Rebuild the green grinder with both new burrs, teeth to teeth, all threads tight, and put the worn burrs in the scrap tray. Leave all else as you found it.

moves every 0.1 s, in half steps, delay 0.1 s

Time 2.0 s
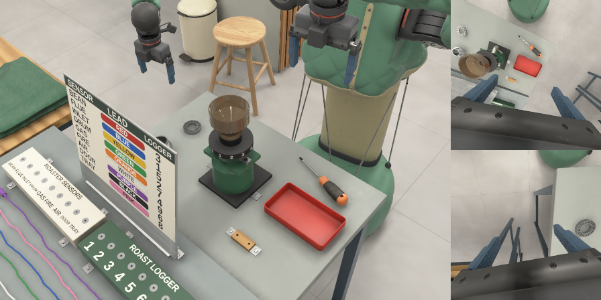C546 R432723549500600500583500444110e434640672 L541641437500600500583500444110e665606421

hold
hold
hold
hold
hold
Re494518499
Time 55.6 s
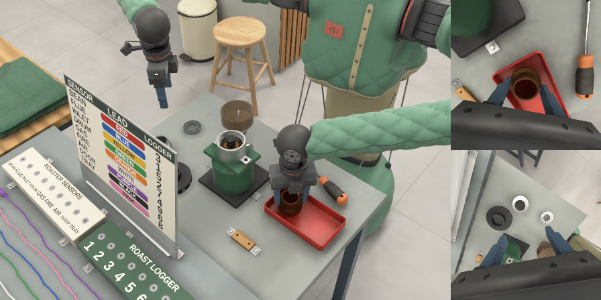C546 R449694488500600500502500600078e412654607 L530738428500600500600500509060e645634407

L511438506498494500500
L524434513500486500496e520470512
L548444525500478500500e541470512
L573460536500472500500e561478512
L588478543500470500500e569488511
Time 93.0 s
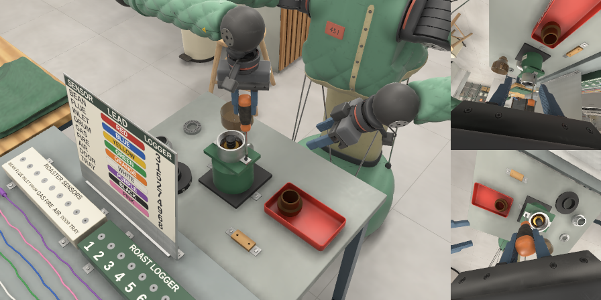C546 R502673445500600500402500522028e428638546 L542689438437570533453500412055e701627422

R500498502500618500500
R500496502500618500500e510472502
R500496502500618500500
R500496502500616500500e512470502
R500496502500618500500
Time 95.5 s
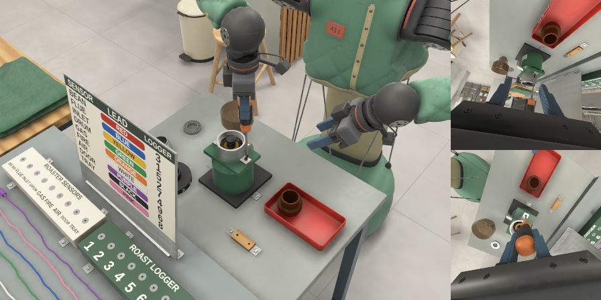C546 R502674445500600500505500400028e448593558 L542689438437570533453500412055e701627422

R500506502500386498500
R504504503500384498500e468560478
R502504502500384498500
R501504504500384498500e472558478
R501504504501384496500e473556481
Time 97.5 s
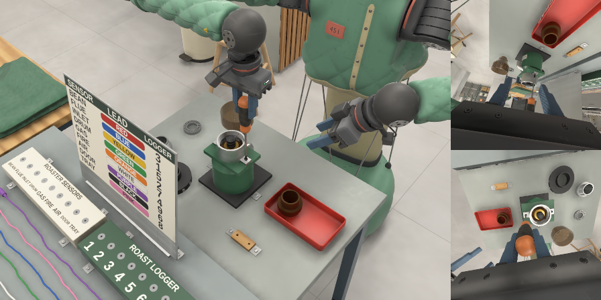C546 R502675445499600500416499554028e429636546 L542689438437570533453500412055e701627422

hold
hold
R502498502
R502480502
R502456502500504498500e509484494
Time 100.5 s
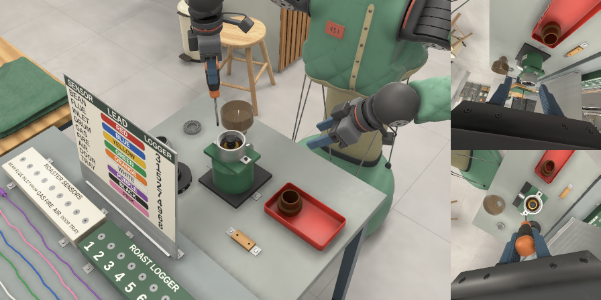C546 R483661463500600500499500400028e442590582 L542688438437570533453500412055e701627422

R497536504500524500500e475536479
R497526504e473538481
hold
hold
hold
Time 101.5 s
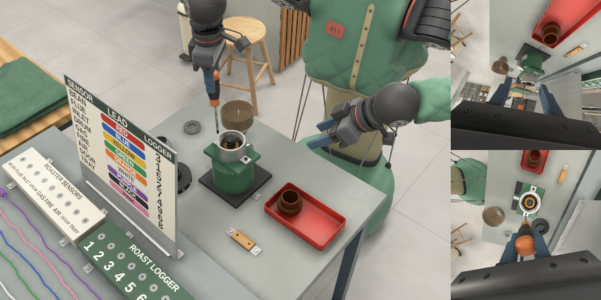C546 R483669463500600500484500401028e439595580 L542688438437570533453500412055e701627422

R498518502500424500500e477540479
R502510502500458500500
R502508502
R502508502
R500512502498492500500
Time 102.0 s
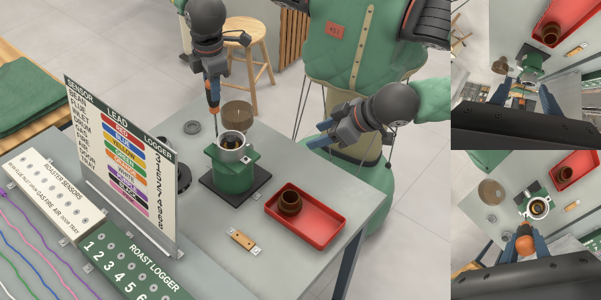C546 R483674463500600500540501409028e434603578 L542689438437570533453500412055e701628422

R500508502498452500500e487526485
R500506502500412498500e479540482
R500506500500388498500
R500504502500384498500e477550481
R502504502498382498500
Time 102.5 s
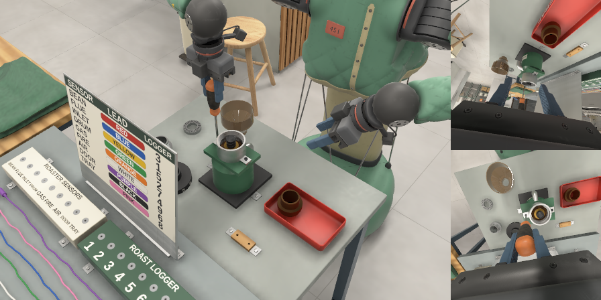C546 R483676462500600501580501441028e430609577 L542689438437570533453500412055e701627422

R502504502498382500500e481546484
R502504502498382500500e483542483
R502504502498384500500
R502504502498384498500e483544484
R502504502498384498500
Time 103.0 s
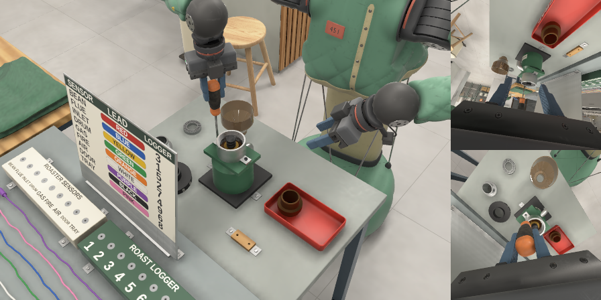C546 R483676462499600501591500541028e426619575 L542688438437570533453500412055e701628422

R501504504498382498500e487542485
R501504504498382498500
R501504504498382498500e486542487
R501504504498382498500e488538488
R499504504498382498500
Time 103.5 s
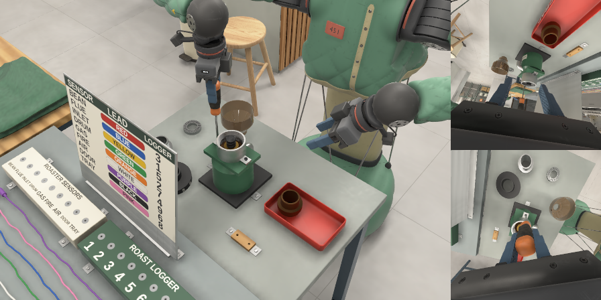C546 R484676463499600501511499599028e422628572 L542689438437570533453500412055e701628422

R499504504498382498500e488542488
R499504504498382498500
R501504504498380500500e492536486
R499504504498384500500
R499504504500392498500e494530487
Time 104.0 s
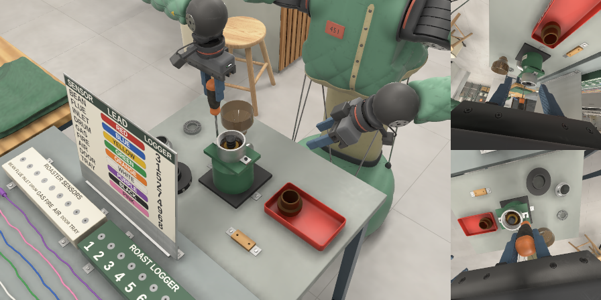C546 R483676463500600500419499559028e420636571 L542689438437570533453500412055e701628422

R500504502500432498500
R502504502500470500500
hold
hold
R499496504
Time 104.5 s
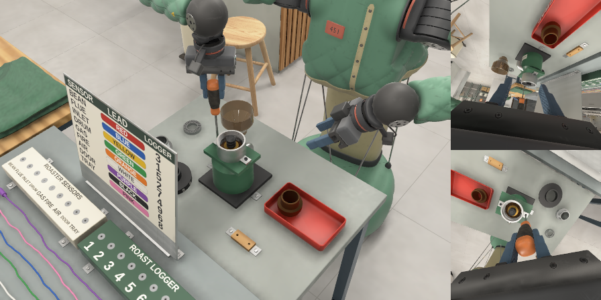C546 R483676463499600500401499510028e419639570 L542689438437570533453500412055e701627422

R499488504498508498500
R500486502498548498500
R502488502500592500500e507480497
R504494503500614500500e511470498
R504496503500616500500
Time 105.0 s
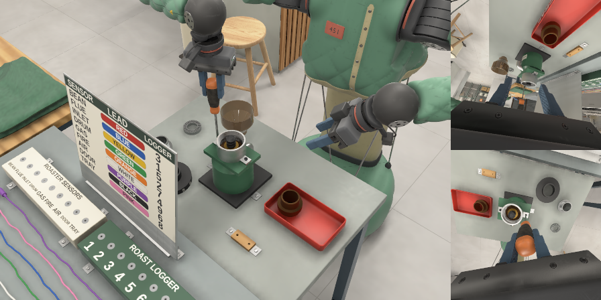C546 R483674463500600500409500542028e420637571 L542689438437570533453500412055e701628422

R502496502500618500500e511472498
R500498500500618500500
R500496500500620500500e511472498
R500498502500618500500
R500496502500618500500e513470498
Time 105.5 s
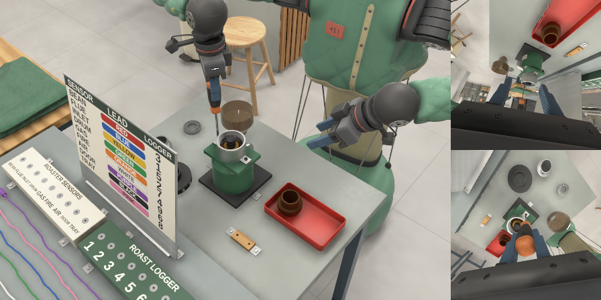C546 R484674463500600500491500600028e422629573 L542689438437570533453500412055e701628422

R500496502500618500500
R498496502500618500500e514468499
R498498502500620500500
R498496502500618500500e516466499
R497496504500618500500
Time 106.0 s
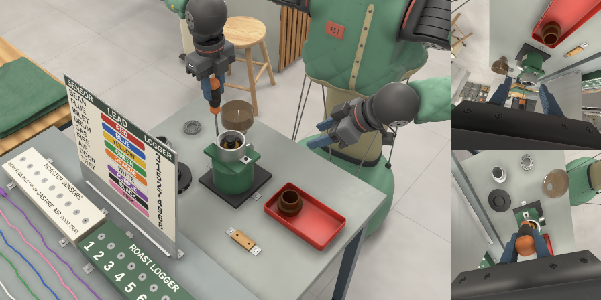C546 R483674462500600500582500557028e425620575 L542689438437570533453500412055e701628422

R497496504500618500500e516466499
R499498504500616500500
R500496502500618500500e521464498
R499496504500616500500
R497496504500618500500e524460501
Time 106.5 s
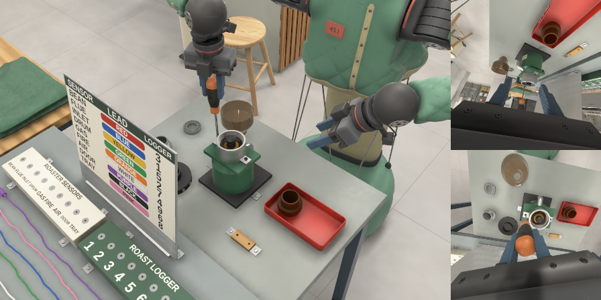C546 R483674462500600500590500456028e430610577 L542689438437570533453500412055e701627422

R497498506500620500500
R499496504500624500500e531454498
R501496504500624500500
R501496504500612502500e531456496
R499502504500568502500
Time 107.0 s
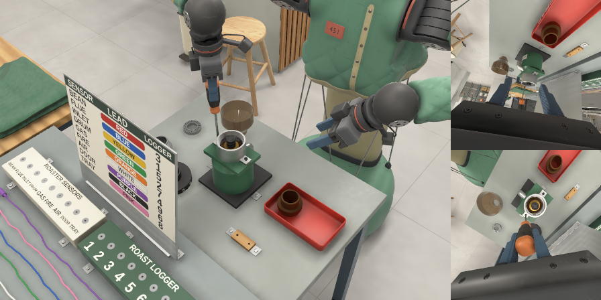C546 R483674463501600500502500400028e437598579 L542689438437570533453500412055e701628422

R499508504498512500500
R497508504500448500500e481532484
R498506502500402500500e471548480
R500502500500382498500
R500504502498378500500e467556480
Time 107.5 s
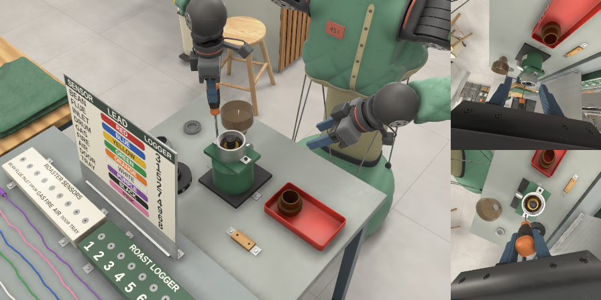C546 R483675463500600500508500400028e436599579 L542689438437570533453500412055e701628422

R500504502498378500500
R502504502498380500500e475550481
R502504500500380500500
R502504500500380500500e479546480
R500504502498384498500
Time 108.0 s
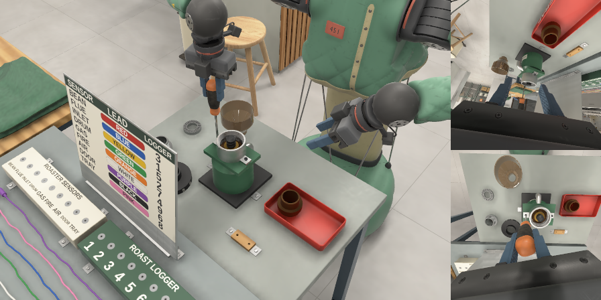C546 R483675462499600500592501461028e430611576 L542689438437570533453500412055e701628422

R500504502498380498500e481546484
R502504502498380498500 L499498504
R504504503498382500500e485542483
R501504504498384500500
R501504504498380498500e487540483
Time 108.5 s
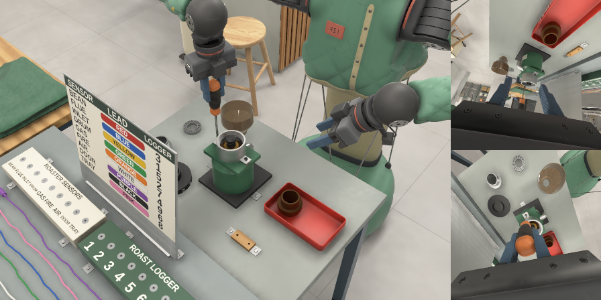C546 R483675462500600501580500560028e425621574 L542689438437570533453500412055e701628422

R499504504498382498500
R501504504498384500500e488538486
R501504504498382500500
R501504504500380500500e491536484
R499504504500380498500
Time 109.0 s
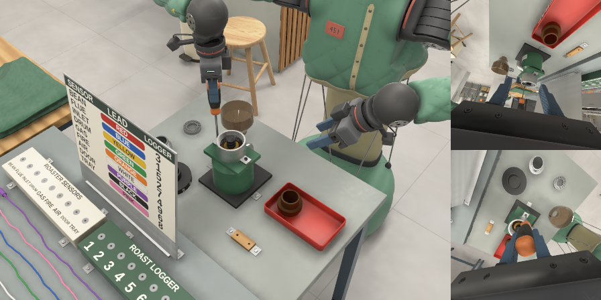C546 R484675463499600500488500599028e422629572 L542689438437570533453500412055e701628422

R499504504500380498500e490538486
R499504504498380498500
R499504504498382500500e492536486
R499504504500394500500
R500504502500440500500
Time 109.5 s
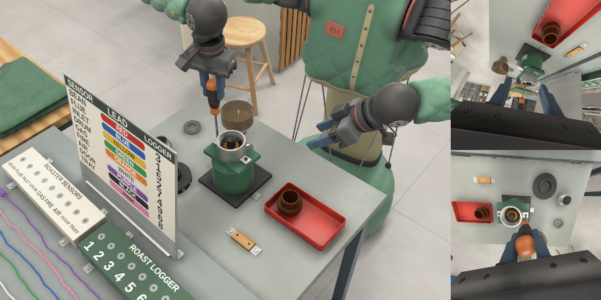C546 R483675463500600500407500537028e420637571 L542689438437570533453500412055e701628422

R500504502500478500500
hold
hold
R501496504
R502488502500508500500e503494494
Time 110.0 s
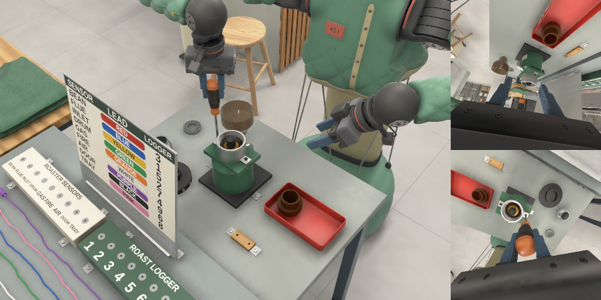C546 R483675463500600500401500510028e419639570 L542689438437570533453500412055e701628422

R502486502500548500500e507480497
R502488502498590500500e508474500
R504494503498614500500e506480499
R502496502500618500500e509478498
R500498502500616500500
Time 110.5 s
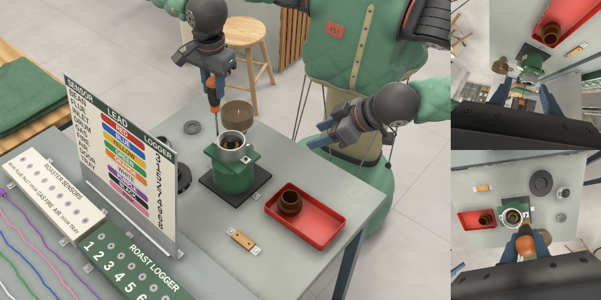C546 R484674463500600500426500568028e420634571 L542688438437570533453500412055e701627422

R500496500500618500500e511472498
R500496502500616500500
R500496502500614500500e510472500
R500498502500616500500
R500496500500618500500e514468499
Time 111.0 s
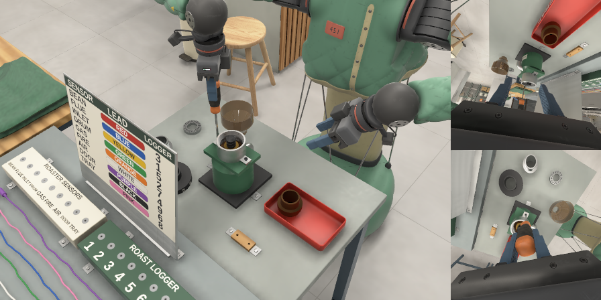C546 R484674463500600500522500598028e423626573 L542689438437570533453500412055e701628422

R500498502500620500500
R498496502500620500500e514468501
R498496502500616500500
R497496504500618500500e516466499
R497498504500618500500
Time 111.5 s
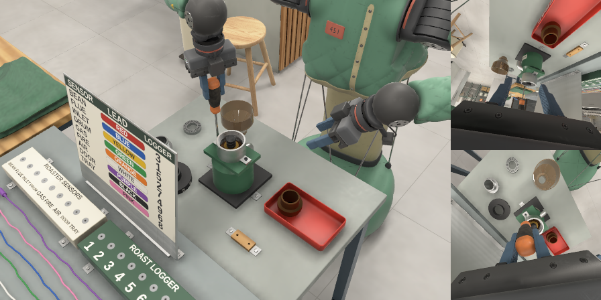C546 R483674462500600500596500528028e426617575 L542689438437570533453500412055e701628422

R499496504500618500500e520462500
R499496504500618500500
R499496504500616502500e523462498
R497498504500620500500
R499496504498622500500e527458497
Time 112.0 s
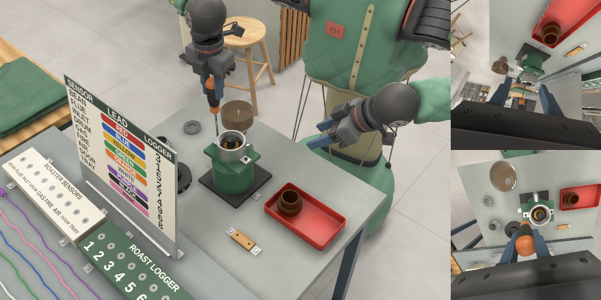C546 R483674463500600501572500430028e431607578 L542689438437570533453500412055e701628422

R499496504500622500500
R499496504500622502500e535452496
R499498504500610500500
R501500504500568500500
R499506504500514500500e503500486
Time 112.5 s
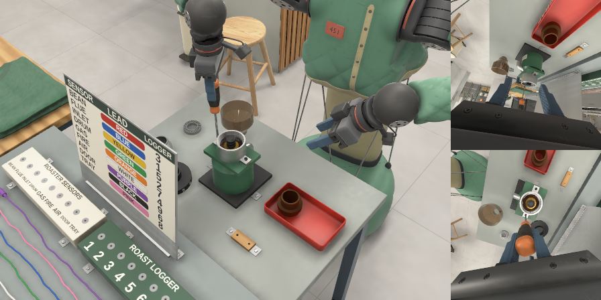C546 R483674463500600500477500403028e439595580 L542689438437570533453500412055e701628422

R497510504500450500500
R498504502498402500500e469546482
R500504502498382498500
R500504502498376500500e467556480
R502504500498378500500
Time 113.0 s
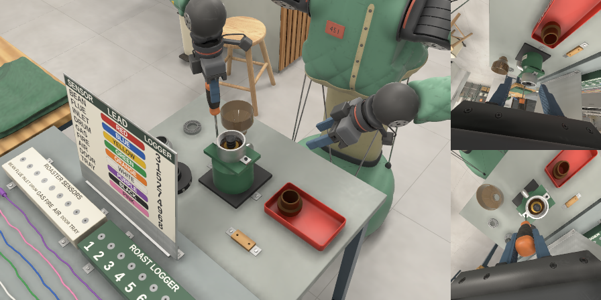C546 R483675463500600500540500408028e435601579 L542689438437570533453500412055e701627422

R502504500500382500500e476550477
R502504500500382500500
R500504502498382498500e477548483
R500504502498380498500
R502504502498380498500e481546484
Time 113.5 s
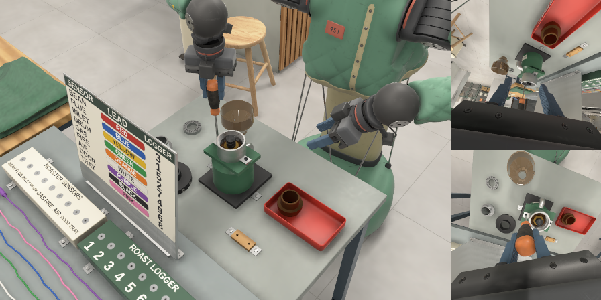C546 R483675462500600501599500490028e429612576 L542689438437570533453500412055e701627422

R502504502498380500500
R502504502498382500500e483544484
R502504502498380500500
R501504504498382500500e487540485
R501504504498382498500
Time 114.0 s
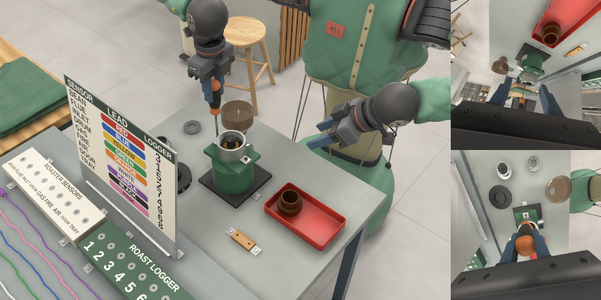C546 R484675462499600501558500582028e425622574 L542689438437570533453500412055e701627422

R501504504498380498500e486542487
R501504504498380498500
R501504504498384498500e488540486
R499504504498384498500e490536488
R499504504498384498500
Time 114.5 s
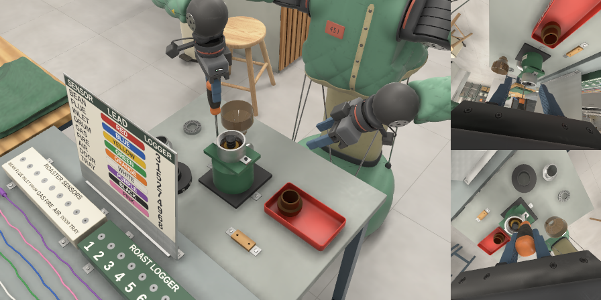C546 R484675463500600500457499590028e421630572 L542689438437570533453500412055e701628422

R499504504498382500500e490540488
R499504504500380500500
R500504502500396500500e494530487
R500504502500436500500
R501504504498478500500
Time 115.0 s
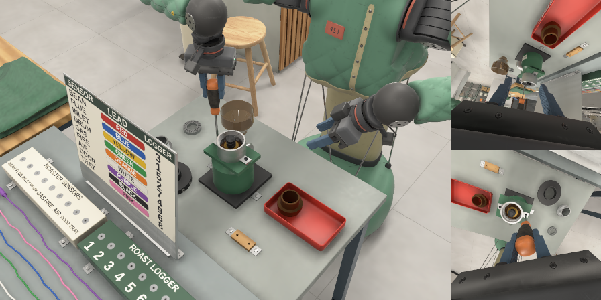C546 R483675463500600501401500514028e420638570 L542689438437570533453500412055e701628422

hold
hold
R500494502
R500488502500508498500
R502486502500546500500
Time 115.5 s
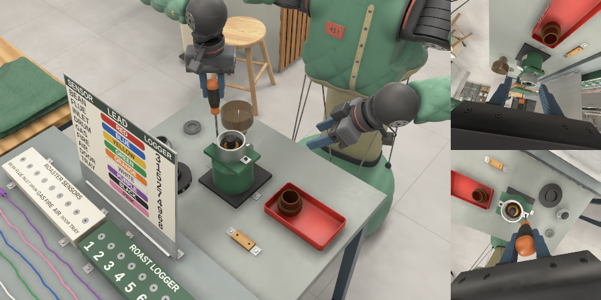C546 R483675463500600500401500511028e419638571 L542689438437570533453500412055e701628422

R504490503500590500500e507478497
R504494503500614500500e508472500
R502496502500618500500e510470500
R500498500500616500500
R500496500500618500500e511474498
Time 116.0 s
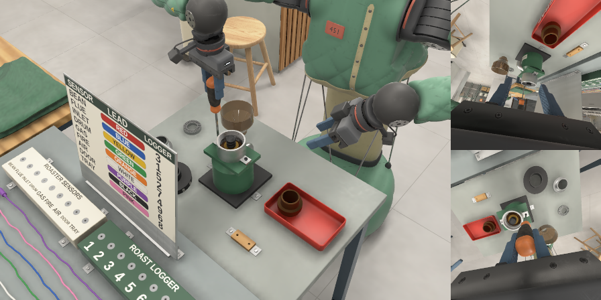C546 R484674463500600500442500582028e421632572 L542689438437570533453500412055e701628422

R500498502500616500500
R500496502500616500500e513470498
R500496502500616500500
R500496502500616500500e513470498
R498498502500618500500
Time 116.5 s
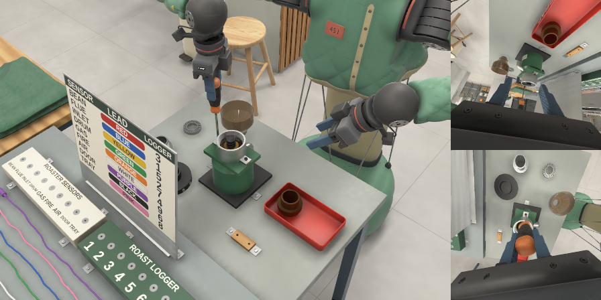C546 R484674462500600500542500591028e424624574 L542689438437570533453500412055e701628422

R498496502500618500500e514468499
R498496502500616500500
R500496502500616500500e518466499
R497498504500618500500
R499496504500620500500e520462500
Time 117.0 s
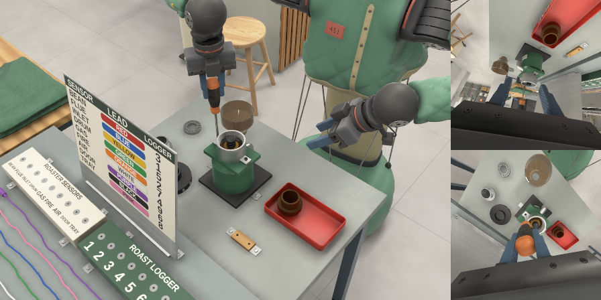C546 R483674462500600500600500508028e427615576 L542689438437570533453500412055e701628422

R497496504500620500500
R499496504500618500500e523460496
R499498504500618500500
R499496504500620502500e529456497
R499496504500622500500e533454498
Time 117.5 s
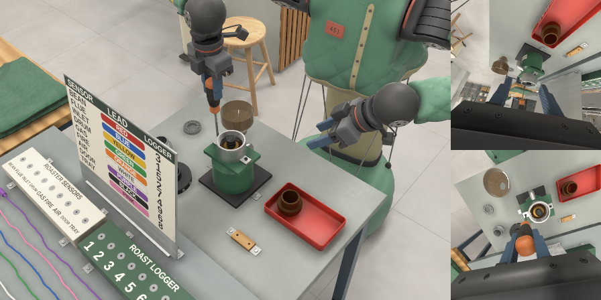C546 R483674462500600500555500417028e433604578 L542689438437570533453500412055e701627422

R499494504500624500500
R499498504500614500500e534458494
R499504504500568500500
R499506504498514502500
R499506504498450500500
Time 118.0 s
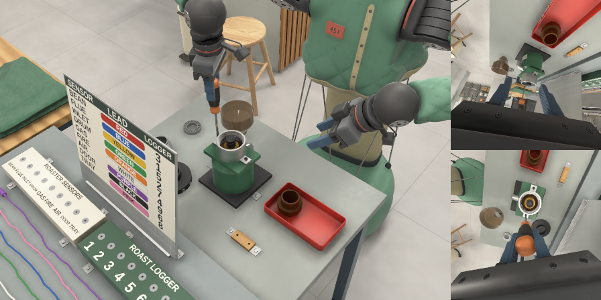C546 R483674463500600500473500404028e441593580 L542689438437570533453500412055e701628422

R500504502500402500500e467550480
R498504502500380498500
R500506500500378498500e465556479
R500504502498378500500
R502504502498380500500e473550481
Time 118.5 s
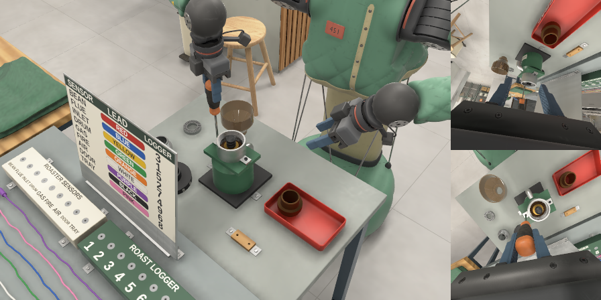C546 R483675462500600501559501419028e434603578 L542689438437570533453500412055e701628422

R500504502498382498500
R502504500500382500500e477548479
R502504502498382500500e481546480
R502504502498382498500
R500504502498380498500e481548484
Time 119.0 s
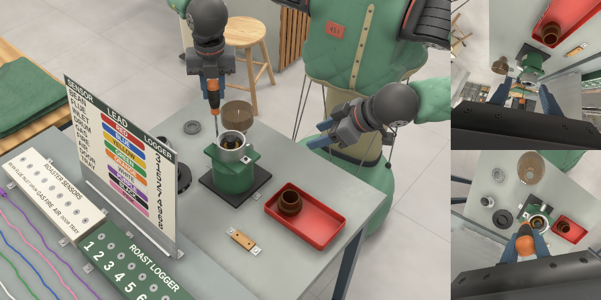C546 R483675462499600500599501511028e428613576 L542689438437570533453500412055e701628422

R502504502498380498500
R502504502498382500500e485542483
R501504504498380500500
R501504504498382498500e485544485
R501504504498382498500e487540485
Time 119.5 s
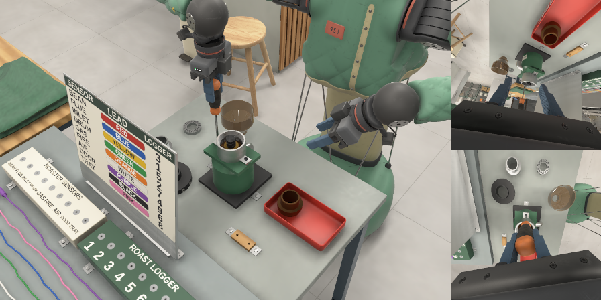C546 R484675463499600501538500592028e424623574 L542689438437570533453500412055e701628422

R501504504498382498500
R501504504498384498500e488540486
R499504504498384498500
R499504504498382498500e490540486
R499504504498382500500
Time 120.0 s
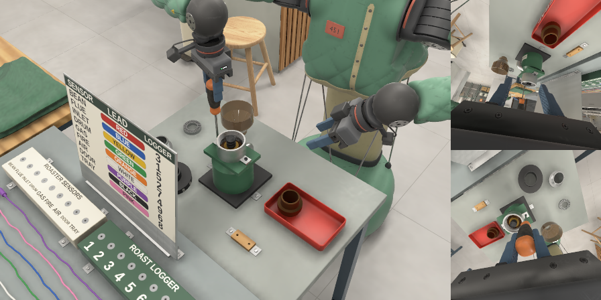C546 R483675463500600500439500579028e421631572 L542689438437570533453500412055e701627422

R499504504498380500500e492536486
R499504504500396500500
R500504502500440500500
hold
R500504502498496498500
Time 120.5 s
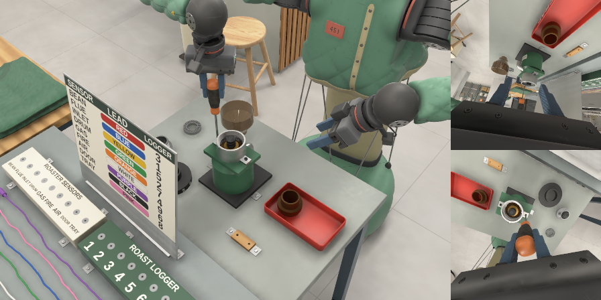C546 R483675463500600500401500511028e419638570 L542689438437570533453500412055e701627422

hold
hold
R502494502500500500500
R502488502500508500500
R502486502500548500500e507482497
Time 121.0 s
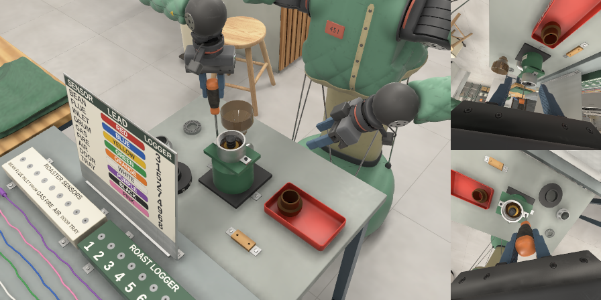C546 R483675463500600500401500511028e419638570 L542689438437570533453500412055e701627422

R503490505500590500500e508474501
R503494505500612500500e508474501
R502496502500616500500
R500496500500620500500e511472498
R500498500500616500500
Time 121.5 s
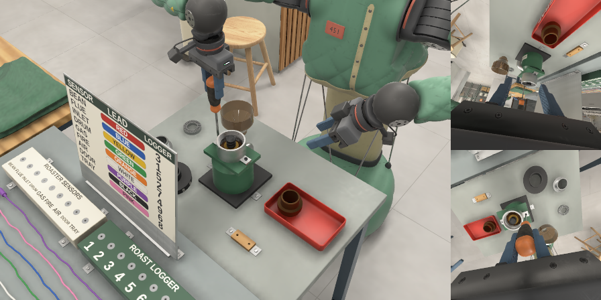C546 R484674463500600500442500582028e421632572 L542688438437570533453500412055e701628422

R500496500500616502500e513470498
R500498502500618500500
R500496502500616500500e513470498
R498498502500618500500
R498494502500618500500e514466499
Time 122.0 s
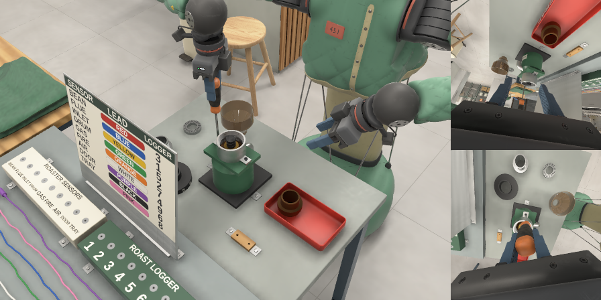C546 R484674462500600500542500591028e424624574 L542689438437570533453500412055e701628422

R498496502500620500500
R500496502500618500500e516466499
R500498502500618500500
R497496504500616500500e518466499
R497498504500618500500
